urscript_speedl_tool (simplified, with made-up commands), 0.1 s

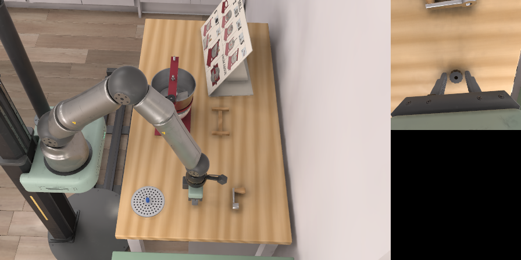R 34 1334 639, 0 100 0, -3 0 -100, 43. Base. Camera 1350, 2 82 57, 100 -3 0

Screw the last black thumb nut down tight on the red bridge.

speedl(in_tool([0.000, 0.000, 0.000, 0.00, 0.00, 0.00]), a=5)
rq_move(203)
set_base([0.000, 0.000, 0.00])
